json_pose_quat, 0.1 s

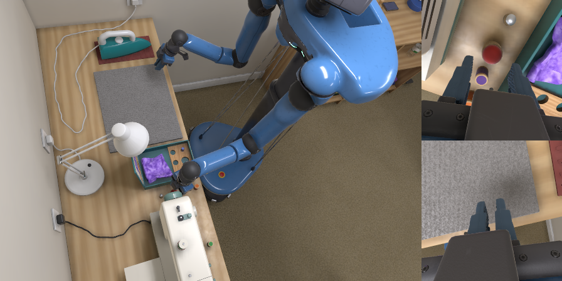R 457 -311 1019, 40 -4 -91, -9 -100 1, 14. L 521 316 974, 17 4 -99, 26 -97 0, 52. Base. Camera 730 617 2375, -28 -32 -91, -94 29 19
{"right": {"position": [0.457, -0.311, 1.019], "rotation": [0.012, 0.977, -0.043, 0.207], "gripper": 0.014}, "left": {"position": [0.521, 0.316, 0.974], "rotation": [0.011, -0.988, -0.130, -0.085], "gripper": 0.052}, "base": [0.000, 0.000, 0.000]}

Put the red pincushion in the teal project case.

{"left": {"position": [0.524, 0.316, 0.967]}}
